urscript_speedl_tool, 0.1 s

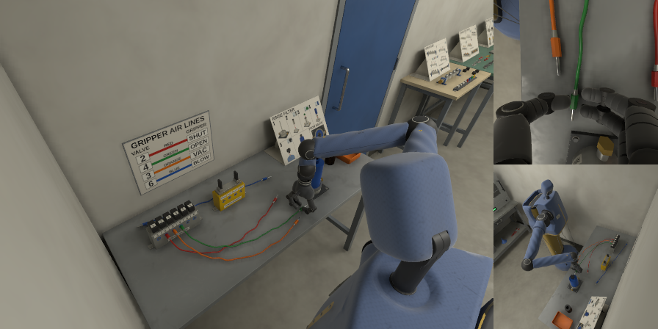R 254 1084 950, 1 100 0, -70 1 72, 14, tips 0 -19 157, 15 18 158, -15 18 159. Base. Camera 1098, -1 64 77, 100 1 0

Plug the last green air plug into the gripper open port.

speedl(in_tool([0.003, 0.002, 0.057, 0.00, 0.00, 0.00]), a=5)
rq_move(228)
set_thumb([0.000, -0.040, 0.019])
set_index([0.000, 0.041, 0.019])
set_middle([0.000, 0.033, 0.019])
set_base([0.000, 0.000, 0.00])
